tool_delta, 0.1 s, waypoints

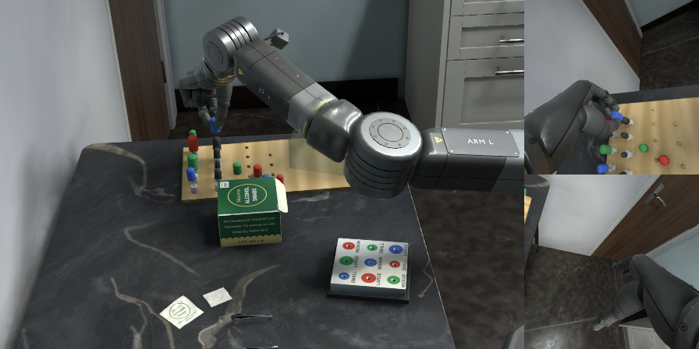R 252 559 1540, 0 100 0, -88 0 47, 96, tips 15 -12 123, 21 106 124, 4 106 125, -13 107 122, -28 104 102. L -122 701 1267, -3 100 4, 52 5 -85, 10, tips 15 -34 124, 24 -59 125, 6 -59 125, -10 -42 56, -22 -42 51. Camera 796, -3 55 84, 100 5 0

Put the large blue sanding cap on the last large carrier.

R500500500 L500501505500500501490t500490497i499505498m500505498r499500500l500500500
